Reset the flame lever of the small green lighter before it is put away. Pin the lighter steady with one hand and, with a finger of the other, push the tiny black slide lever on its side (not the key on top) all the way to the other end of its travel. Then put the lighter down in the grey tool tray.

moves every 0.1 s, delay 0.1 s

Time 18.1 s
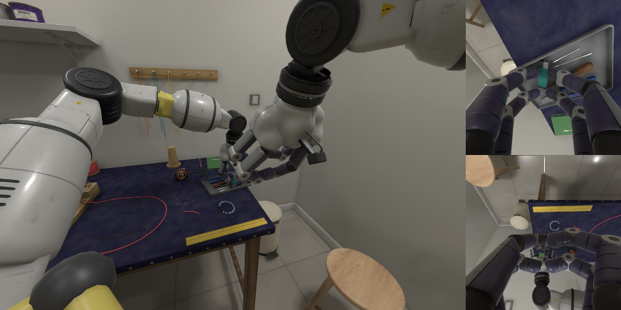C522 R524555352491590542404503472000t500500734i529518673m471518673r471482673e615478233 L503613447500598521400500499018t529522734i529479734m471479733r471518733e404504371

L499501500500488500500i500502500
L499501500500489500500
L499500500500491500500
L500501500500495500500
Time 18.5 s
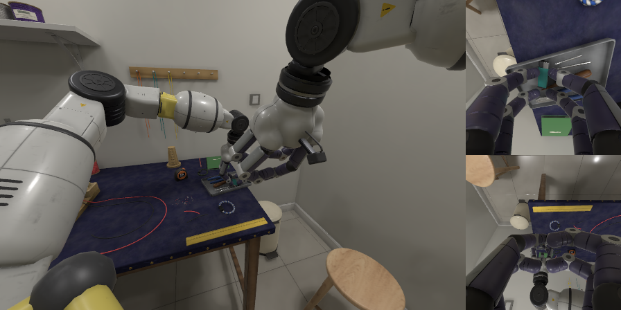C522 R524555352491590542404503472000t500500734i529518673m471518673r471482673e615478233 L502613447496598520402500480018t529522734i529479734m471479733r471518733e406505372

L500501501
hold
hold
hold
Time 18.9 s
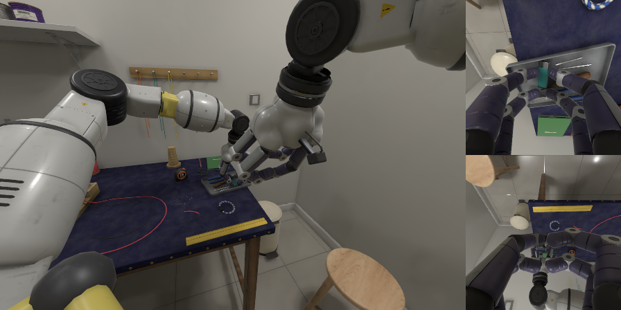C522 R524555352491590542404503472000t500500734i529518673m471518673r471482673e615478233 L502612447496598520403500477018t529522734i529479734m471479733r471518733e407504372

Lt500499500i500501500
Lt500501500i500499500m500499500r500501500
Lt500503500i500496500m500496500r500504500
Lt500505500i500495500r500505500
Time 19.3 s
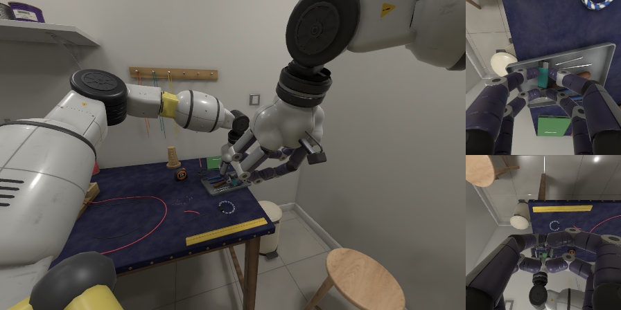C522 R524555352491590542404503472000t500500734i529518673m471518673r471482673e615478233 L502613447496598520403500477018t529523734i529479734m471479733r471518733e407504372

hold
Lt500502500i500496500m500498500r500505500
Lm500498501r500504501
L500498500m500497501r500504501e499502501
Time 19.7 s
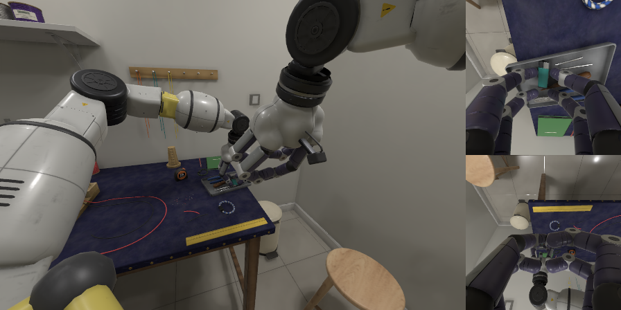C522 R524555352491590542404503472000t500500734i529518673m471518673r471482673e615478233 L502613447496598520403500477028t529527734i529474734m471476733r471524733e407504372

L500490500t500501500e499499499
L500481499t500502500i500498500m500497500r500503500e498495497
L501474497500504500500m500497500r500502500e496492495
L501473496500508500500e494493495
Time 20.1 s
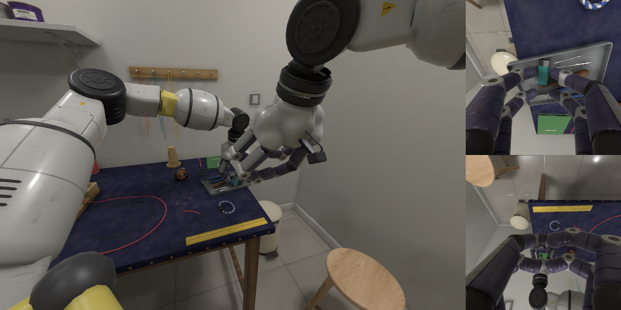C522 R524555352491590542404503472000t500500734i529518673m471518673r471482673e615478233 L502609446496598520403500477031t529528734i529472734m471473734r471528734e406504371

L501478497500509501500m500499501e494495496
L501482497500508501500
L501489498500505500500
hold
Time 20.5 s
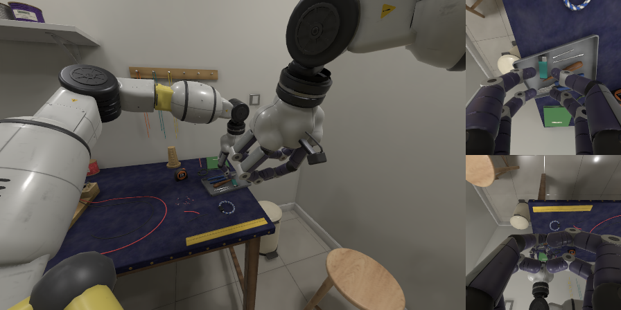C522 R524556352491590542404503472000t500500734i529518673m471518673r471482673e615478233 L503600445498598521401500489033t529529734i529470734m471470735r471529734e403502369

hold
hold
Lt500501501i500500501m500499500r500501501
Lt500513504i500488504m500488503r500513504
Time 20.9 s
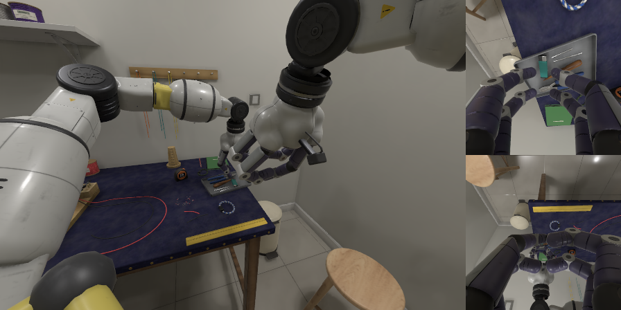C522 R524556352491590542404503472000t500500734i529518673m471518673r471482673e615478233 L503599445498598521400500491033t529529734i529470734m471471735r471529734e403501369

Lt500540508i500460507m500459507r500541507
Lt500564505i500439504m500439504r500561504
Lt500570496i500436497m500436497r500564497
Lt500543493i500449493m500450493r500551493
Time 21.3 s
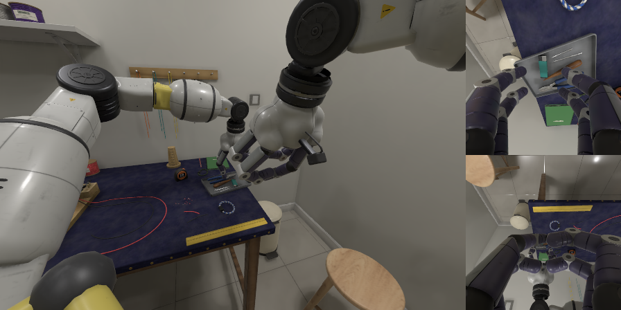C522 R524556352491590542404503472000t500500734i529518673m471518673r471482673e615478233 L503599445498598521400500490110t529570742i529434742m471434742r471566742e403501369

Lt500523494m500471494
Lt500510497
hold
hold
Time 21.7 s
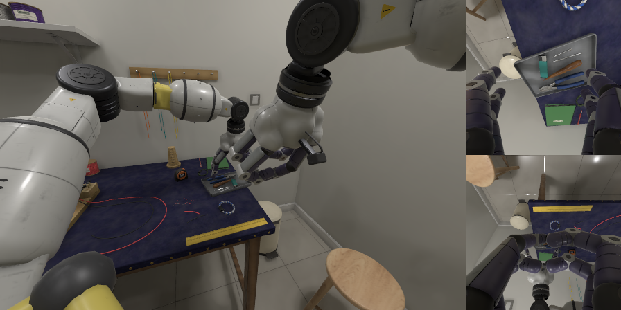C522 R524556352491590542404503472000t500500734i529518673m471518673r471482673e615478233 L503599445498598521400500490202t529617735i529384735m471384735r471616735e403501369

Lt500499500
L500500500500501500500t500488501i500506500m500506500r500494500
L500500499499506501500t500485501i500512500m500512500r500488500
L500499499499512501500m500511500
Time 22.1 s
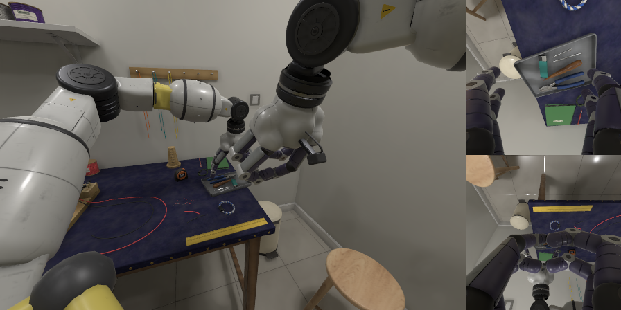C522 R524556352491590542404503472000t500500734i529518673m471518673r471482673e615478233 L503599445498598521400500491202t529616735i529385735m471385735r471615735e403501369

L501499498499518501500t500493499i500510499m500511499r500490499
L501499498498523500500t500495499i500510499m500511499r500490499e487511504
L501499497497525500500t500495500i500511500m500511500r500489500
L500499497497526500500t500493500i500512500m500512500r500488500
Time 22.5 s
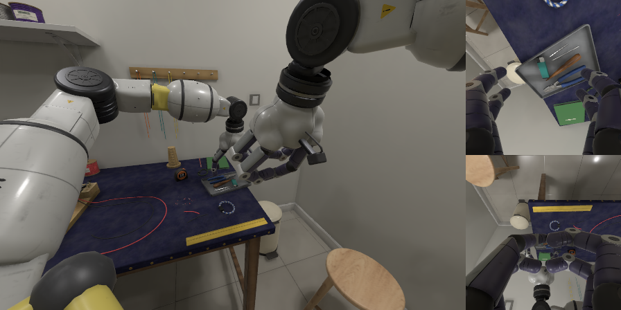C522 R524555352491590542404503472000t500500734i529518673m471518673r471482673e615478233 L503598444502598519401499515175t529602735i529401735m471402734r471599735e400504370

L501499497498526501500t500492500i500512500m500513500r500488500e490512506
L501499497498526501500t500492500i500512500m500512500r500488500
L501500498497526501500t500492500i500512500m500512500r500488500
L501500498497525501500t500492500i500512500m500513500r500488500
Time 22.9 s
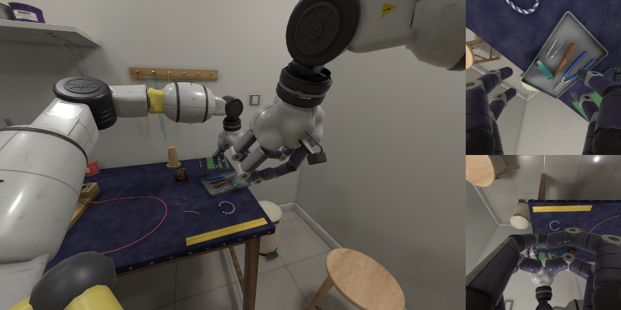C522 R524555352491590542404503472000t500500734i529518673m471518673r471482673e615478233 L504598443507599514415499552151t529592735i529415734m471417734r471585734e395509373

L502499497498526501500t500491500i500512500m500512500r500488500e499511505
L502499497499526501500t500490500i500512500m500512500r500488500
L501500497499526502500t500490500i500512500m500512500r500488500
L502500498499526502500t500490500i500512500m500512500r500488500
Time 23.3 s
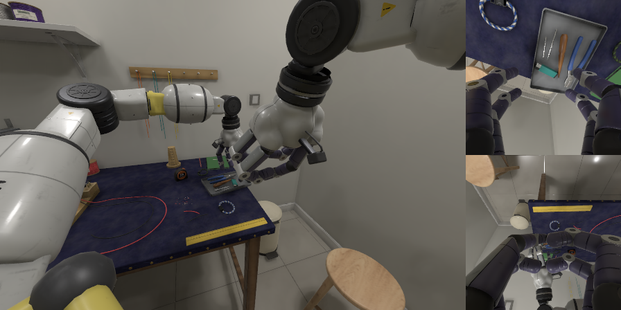C522 R524555352491590542404503472000t500500734i529518673m471518673r471482673e615478233 L504597441510599508441499581126t529581735i529430734m471431734r471570734e395512375

L502500497499526503500t500490500i500512500m500512500r500488500e506507505
L502501498499526503500t500489500i500512500m500512500r500488500
L502501498499525503500t500488500i500512497m500512495r500488497
L502500497499525502500t500488500i500512490m500512488r500488490e507506504
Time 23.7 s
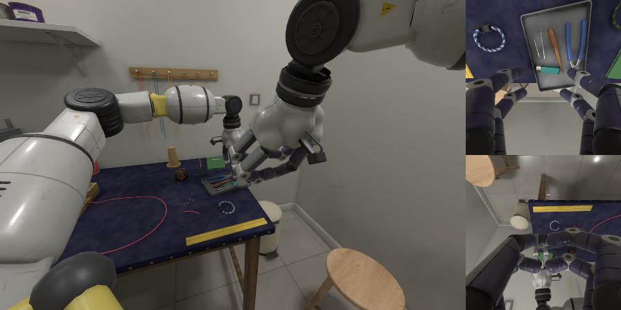C522 R524555352491590542404503472000t500500734i529518673m471518673r471482673e615478233 L505597440508600503477499597098t529568735i529444735m471446734r471556735e397515376

L502500496500526502500t500488500i500511484m500513477r500489485
L502503497500526502500t500488498i500512480m500511482r500488480
L502504497500527502500t500488490i500510486m500508489r500490486e506507504
L502506497500527501500t500489484i500503492m500503497r500497492e504509505
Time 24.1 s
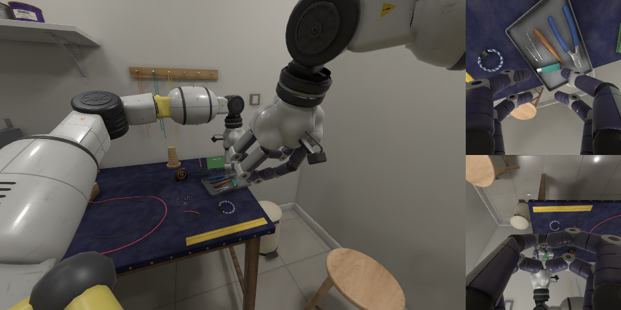C522 R524555352491590542404503472000t500500734i529518673m471518673r471482673e615478233 L506597438506600499515500599065t529552734i529461718m471464713r471539719e400517378

L501508497500526500500t500489481i500502498m500502499r500498498e502509505
L502508497500526500500t500489487r500498499e501507503
L502507497500525500500t500492501i500509497m500507497r500491497e502507503
L502507497500525500500t500505508i500501500m500501500r500499500e502507503
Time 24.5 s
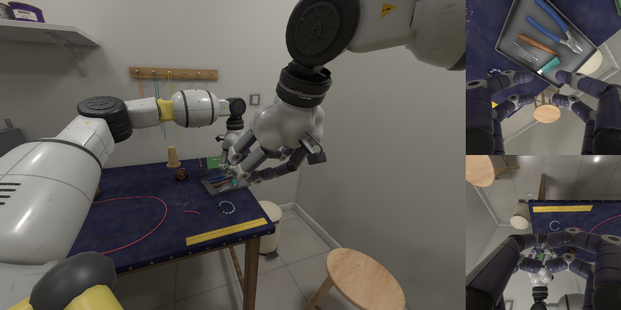C522 R524555352491590542404503472000t500500734i529518673m471518673r471482673e615478233 L506601437505600497556500583042t529534713i529467710m471467710r471533710e401522380

L501506497500523500500t500501500e502506503
L501506497500521500500t500498492e502506503
L501506498500517500500e503505503
L501505498500514500500e502504502
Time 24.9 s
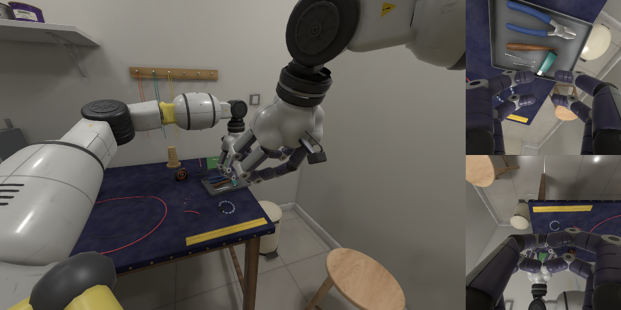C522 R524555352491590542404503472000t500500734i529518673m471518673r471482673e615478233 L507603436503600496581500559040t529534713i529468710m471469710r471532710e402524381

L501503498500511500500e500503501
L501502499500508500500m500499500
L500502500500504500500
L500501500
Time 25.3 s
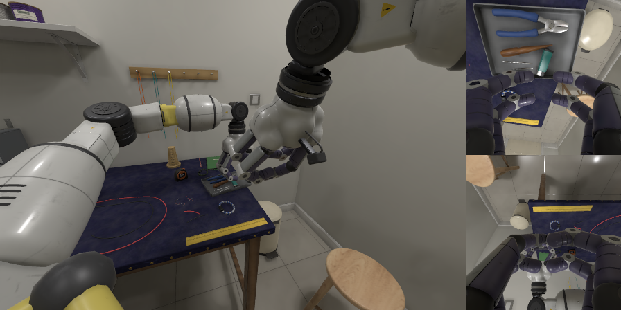C522 R524555352491590542404503472000t500500734i529518673m471518673r471482673e615478233 L507604435503600495589500546039t529533711i529468710m471468710r471532711e402525382

hold
hold
L500509499
L500518499
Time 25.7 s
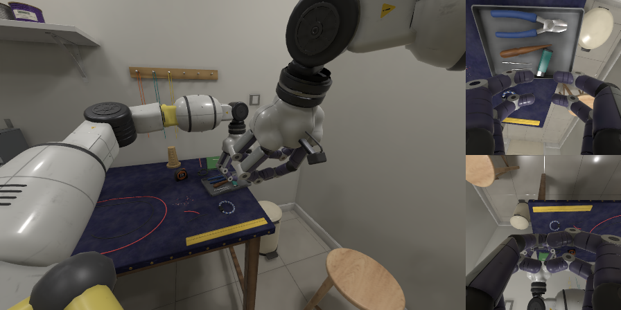C522 R524555352491590542404503472000t500500734i529518673m471518673r471482673e615478233 L507604435503600495589500546040t529533711i529468710m471468710r471532711e402525382

L500524499
L501523500
L501520500e501497499
L500519500
